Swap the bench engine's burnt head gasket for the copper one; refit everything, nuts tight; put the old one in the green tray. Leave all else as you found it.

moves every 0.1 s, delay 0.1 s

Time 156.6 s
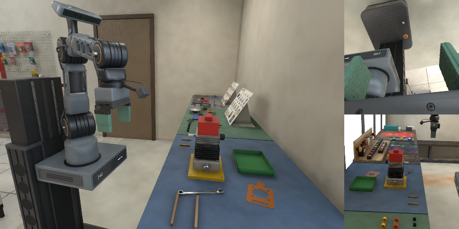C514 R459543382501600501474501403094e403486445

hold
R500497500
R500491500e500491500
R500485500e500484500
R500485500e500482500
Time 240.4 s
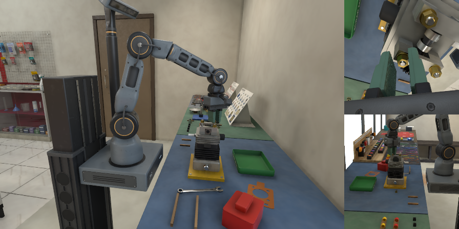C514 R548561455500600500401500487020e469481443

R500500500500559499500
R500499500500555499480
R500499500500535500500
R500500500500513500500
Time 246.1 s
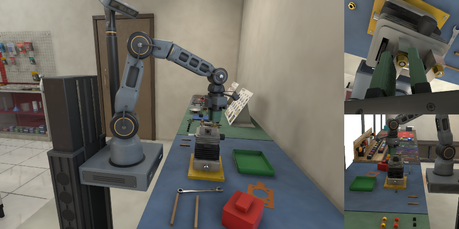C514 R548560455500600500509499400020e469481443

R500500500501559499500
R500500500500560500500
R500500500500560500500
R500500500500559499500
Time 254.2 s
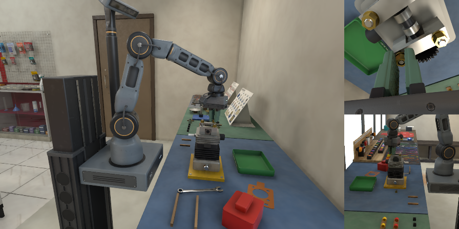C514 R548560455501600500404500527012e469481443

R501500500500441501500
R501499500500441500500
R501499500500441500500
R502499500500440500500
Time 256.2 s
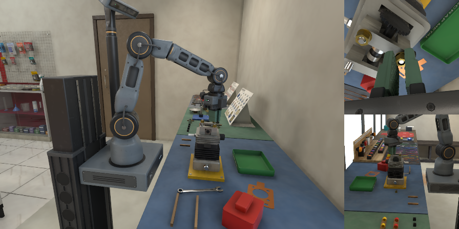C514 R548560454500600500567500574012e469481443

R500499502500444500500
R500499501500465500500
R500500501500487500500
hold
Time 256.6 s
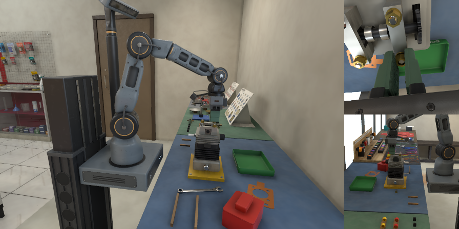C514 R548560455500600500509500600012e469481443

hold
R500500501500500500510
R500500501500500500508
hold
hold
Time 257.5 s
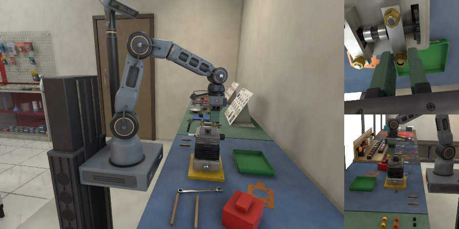C514 R548560455500600500532500595020e469481443

R500499500500556499500
R500499500500556500500
R500500500500557500500
R500501499500557500500
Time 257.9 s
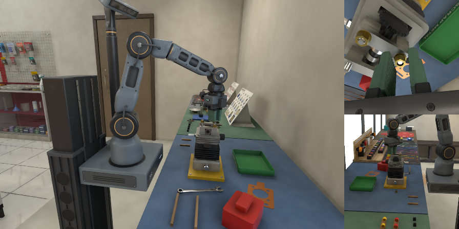C514 R548559455500600500591500541020e469481443

R500500500500557499500
R500500500500557499500
R500500500500557499500
R500500500500557500500
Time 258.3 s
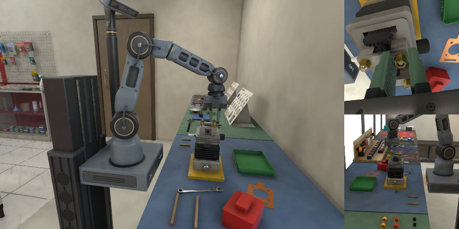C514 R548560455501600500587499450020e469481443

R500500500500557500500
R500500500500557499500
R500500500500557499500
R500499500501557499500
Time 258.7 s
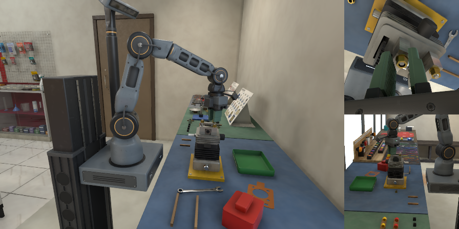C514 R548560455500600499531499405020e469481443

R500500500501557499500
R500500500500557500500
R500500500500556500500
R500500500500556499500
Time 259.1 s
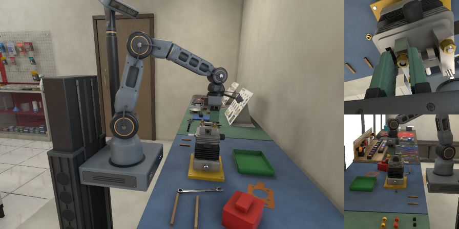C514 R548560455500600500441500419020e469481443

R499500499500553499480
R500500500500534500500
R500500500500513500500
hold
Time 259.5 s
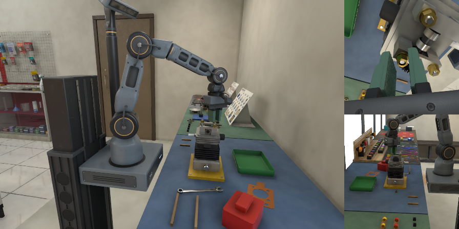C514 R548560455500600500409500458020e469481443

hold
hold
R501500500500496500500
R501499500500477500500
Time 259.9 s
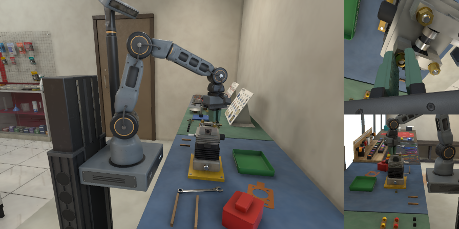C514 R548560455500600500409500458012e469481443

R501499500500456500500
R501499500500445500500
R502499500500442501500
R502499501500442501500
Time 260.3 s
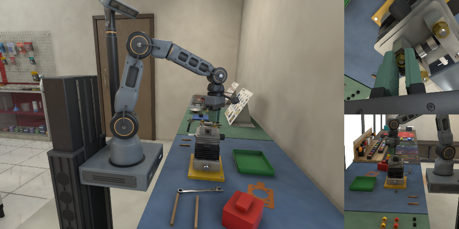C514 R548560455500600500461500408012e469481443

R502499501500442501500
R502499501500442500500
R502499501500443500500
R502499501500443500500
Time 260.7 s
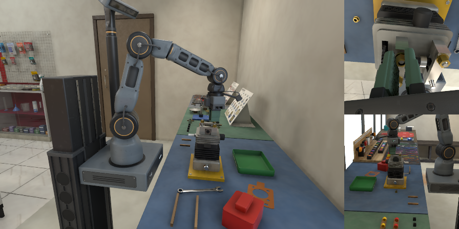C514 R548560455500600500533500406012e469481443

R502499501500442500500
R502499501500442500500
R502499501500442501500
R501499501500442501500
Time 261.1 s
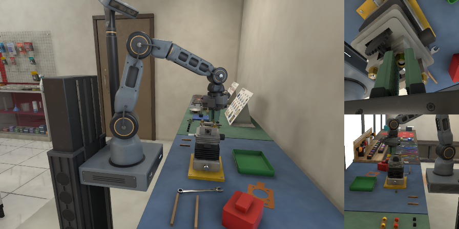C514 R548560454500600500596500471012e469481443

R501499501500443500500
R501499501501443500500
R501499501500442501500
R501499501500442501500
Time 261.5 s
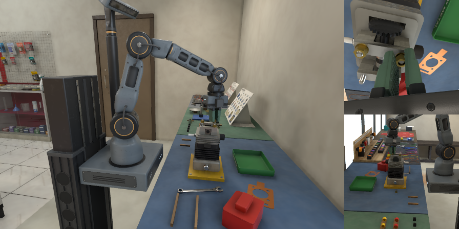C514 R548559455500600500586500552012e469481443

R501499501500442500500
R501499501501443500500
R500499501500447500500
R500500501500466500500
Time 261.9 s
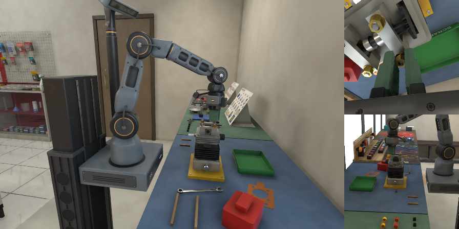C514 R548559455500600500521500598012e468481443

R500500501500487500500
hold
hold
R500497501
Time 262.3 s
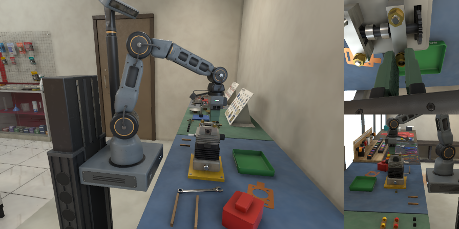C514 R548559455500600500509500600012e468481443

R500495501
R500496500
R500498500
hold
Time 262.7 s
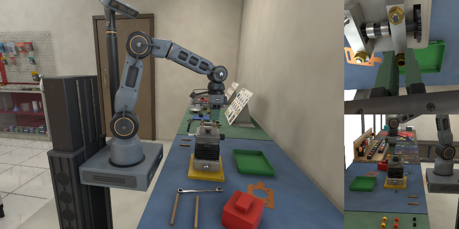C514 R548558455500600500509500600012e468481443

hold
R500492500
R501486502500503500500
R507489509500516500500
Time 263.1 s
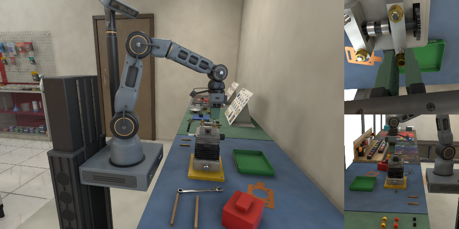C514 R548555455501600500511500599012e467481443

R513498518500531500500
R518507524500541500500
R520513527500546499500
R521517529501550499500
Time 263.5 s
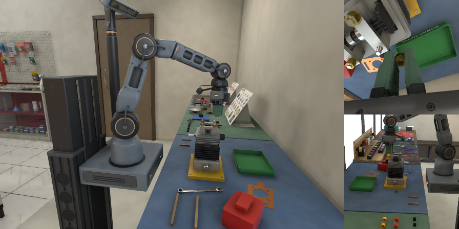C514 R556557466500600499568500573012e475483446

R522519529501551499500
R521520528500552499500
R519521527500552499500
R517523525501552499500
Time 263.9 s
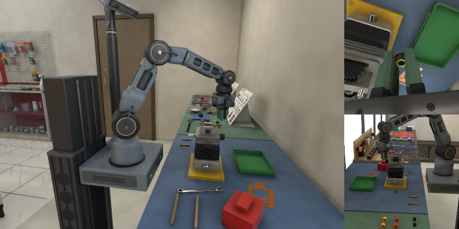C514 R565566478500600500600500506012e487489452

R514525522501552499500
R510527517500552499500
R507530513500551499500
R502536507501548499500
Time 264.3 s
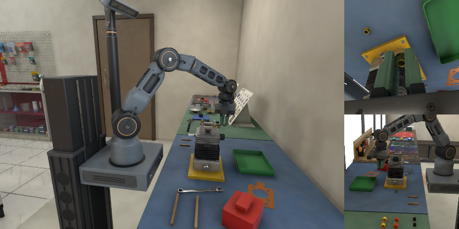C514 R569577484500600499582500443012e495494457

R497541502501544499500
R496545499500535500500
R497549499500525500500
R498552499500515500500
